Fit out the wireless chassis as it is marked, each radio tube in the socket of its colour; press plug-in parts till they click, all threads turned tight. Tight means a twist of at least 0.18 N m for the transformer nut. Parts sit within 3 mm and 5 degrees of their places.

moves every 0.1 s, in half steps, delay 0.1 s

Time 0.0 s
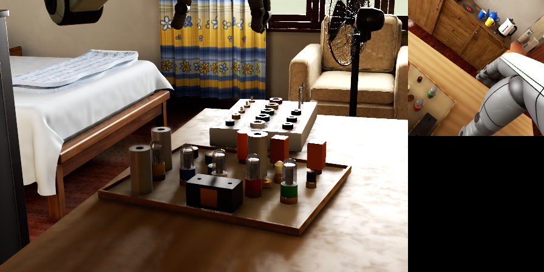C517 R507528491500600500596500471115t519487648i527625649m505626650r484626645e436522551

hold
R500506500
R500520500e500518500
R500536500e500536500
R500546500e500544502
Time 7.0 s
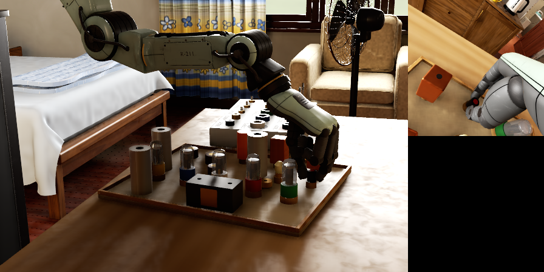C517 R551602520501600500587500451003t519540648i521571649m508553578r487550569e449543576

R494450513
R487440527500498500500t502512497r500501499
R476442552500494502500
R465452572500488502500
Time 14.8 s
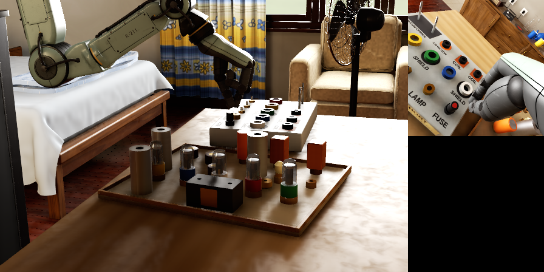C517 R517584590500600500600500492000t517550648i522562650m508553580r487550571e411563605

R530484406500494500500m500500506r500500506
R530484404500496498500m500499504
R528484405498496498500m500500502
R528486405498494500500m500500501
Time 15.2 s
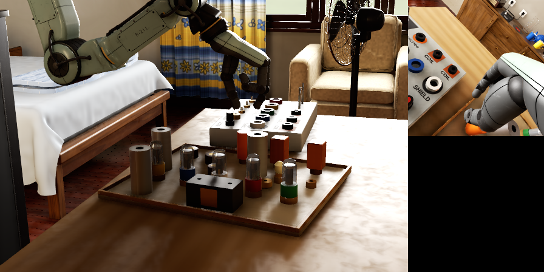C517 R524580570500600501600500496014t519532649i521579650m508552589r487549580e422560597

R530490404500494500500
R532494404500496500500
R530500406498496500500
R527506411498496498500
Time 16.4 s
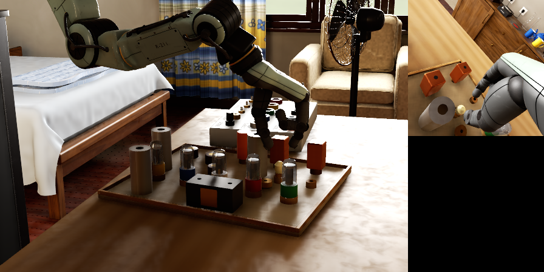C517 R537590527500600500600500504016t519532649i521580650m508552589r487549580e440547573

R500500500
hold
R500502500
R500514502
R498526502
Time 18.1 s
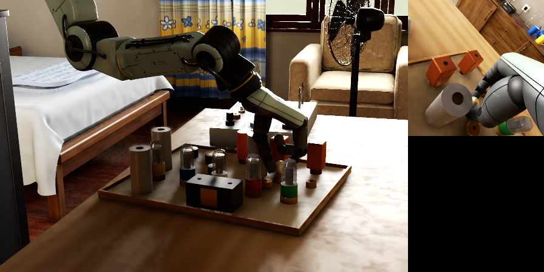C517 R536601527500600500600500504005t520540649i521574650m508552588r487549578e439548574

R500462500t501513496m500500496r500500497
R500442502m500500496r500500497
R499424506m500500496r500501497
R497410515
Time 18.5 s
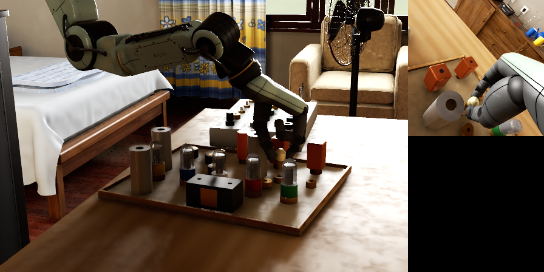C517 R536593527500600500600500504004t519540648i521574650m508552583r487549574e439548574

R493406528m500500496r500501497
R490416551
R484436574t502512497m500501497r500501497
R479470592
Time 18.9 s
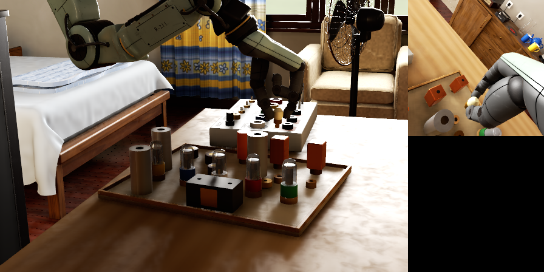C517 R535574534501600500600499504004t519540648i521574650m508553578r487550570e440548576

R479500602
R478514606
R478516606
R478518604
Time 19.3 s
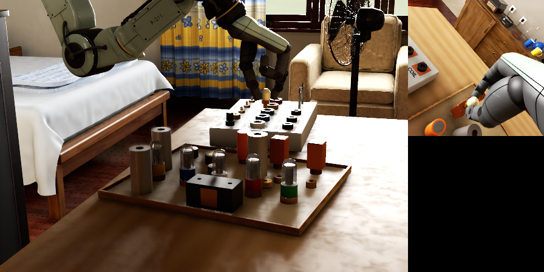C517 R531571556501600499600499504005t519540649i521574650m508553577r487551568e434555587

R478518604
R478518604
R478520604
R477520602
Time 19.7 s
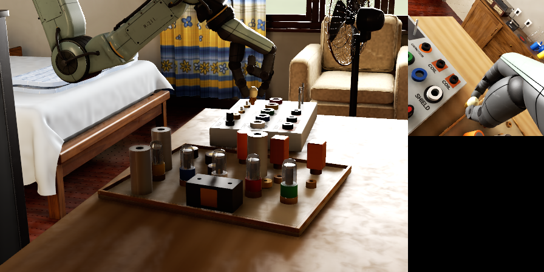C517 R526575579500600499600500504004t519540649i521574650m508553577r487551568e425560598

R479522598
R479522590
R483522579
R486524566
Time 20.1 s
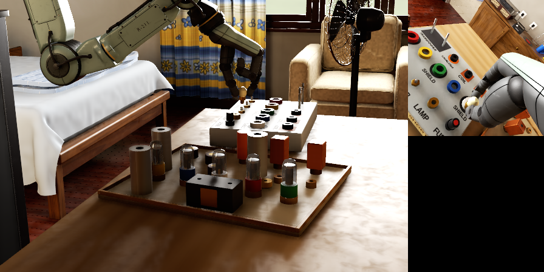C517 R521580601500600499600500504004t519540649i521574650m508553577r487551568e415562606

R490526551
R492526532
R497526515
R499516504
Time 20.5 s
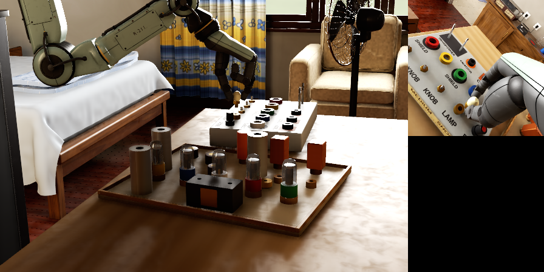C517 R519585612500600500600500504004t519540649i521574650m508553577r487551568e410563608

hold
R500500500t503512496m500501499r500501499
hold
hold
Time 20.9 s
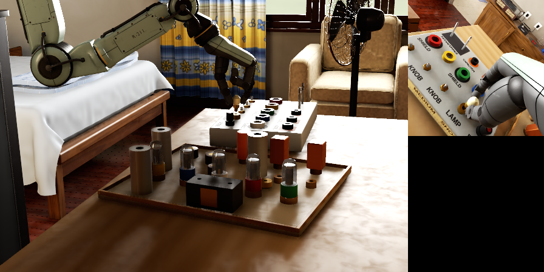C517 R519587613500600500600500504005t520540649i521574650m508554576r487551568e409563608

R498504500499500496500
R496508501499500494500
R496508501499500494500
R498506500
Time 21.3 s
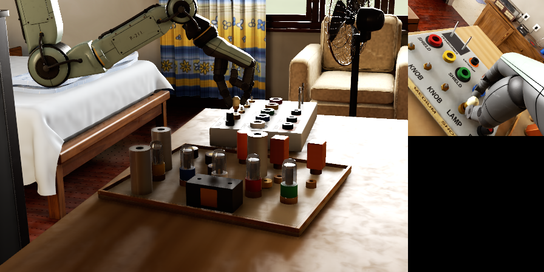C517 R518588613502600500600498504005t520540648i521574650m508554576r487552567e407564608

R500508500
R500510498
hold
R500502500
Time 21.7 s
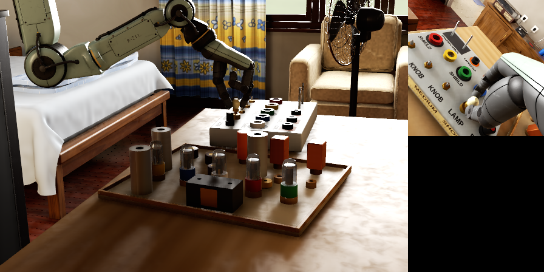C517 R518590613504600499600496504005t520540648i521574650m508554576r487552567e405564608

hold
hold
R500504500t501509498i501491498
R500506500t500503499i500497499
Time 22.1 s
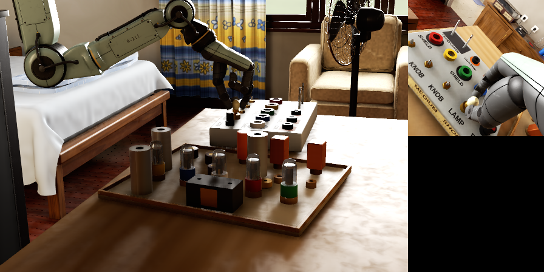C517 R518590613504600499600496504005t520540648i521574650m508554576r487552567e405564608

R500506500t500499500i500501500
R500500500
R500488500501500504500i500501500
R500478500t500499500
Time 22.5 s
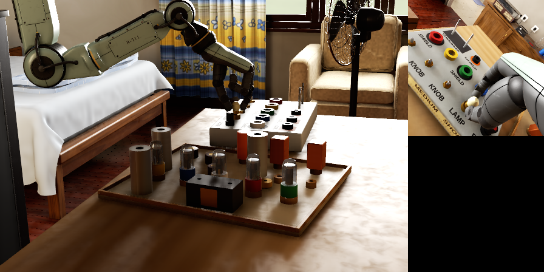C517 R518591613504600499600496504008t520538649i521575650m508554576r487552567e405564608

R502470500501500504500t501497500i500502500
R504470501501500506500
R506480501t500497500m500499502r500499502
R504492501t499498500m500499506r500498506
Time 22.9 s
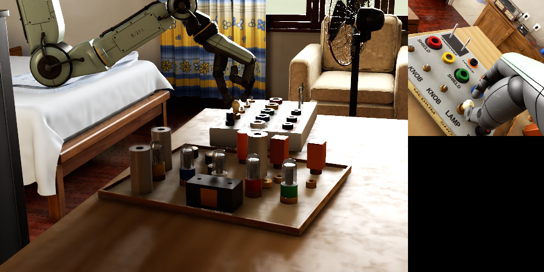C517 R518585613500600500600500504011t521536648i521577650m508554576r487552567e410563608

Ri499501500m500500507r500499506
Rt499499500m500499504r500499507
Rt499502500i499499500m499499509r500498508
Rt499505500i500496500r500498506
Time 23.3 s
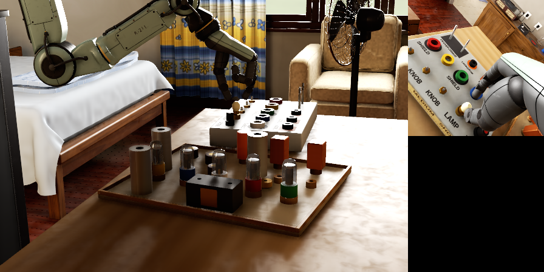C517 R519584613500600500600500504013t520534648i520579650m508553582r487550574e411563608

Ri501495500
Rt500504500i500495500
Rt500504500i500495500
Ri500495500
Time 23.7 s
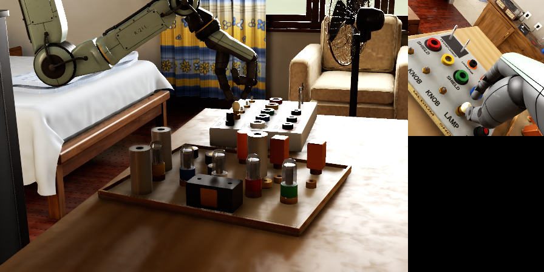C517 R519585613500600500600500504005t519539648i521574650m508552590r487548580e411563608

Rt500504500i501495500
Rt500504500i501495500
Rt500504500i501495500
Rt500504500i500495500
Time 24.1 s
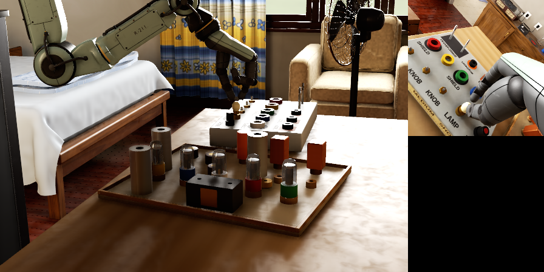C517 R519585613500600500600500504000t519544649i522568650m508552590r487548580e411563608

Rt500504500i500496500
R500502500t500504500
R500506500t500504498i501494498m500500499r500500499
R500508500t502516494i503482493m500500497r500501497
